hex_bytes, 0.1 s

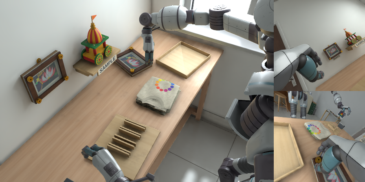R 66 1057 1347, -1 100 -1, -7 -1 -100, 35, tips 22 30 153, 34 86 155, 9 86 154. L -172 866 517, -56 64 53, 47 77 -44, 24, tips 21 -35 153, 30 -80 155, 6 -80 155. Base. Camera 1112, -1 71 71, 100 1 0

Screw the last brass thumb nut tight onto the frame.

800800800800800800B39800800800800800800800800800800800800800800800CB9800800800800800800800800800800800800
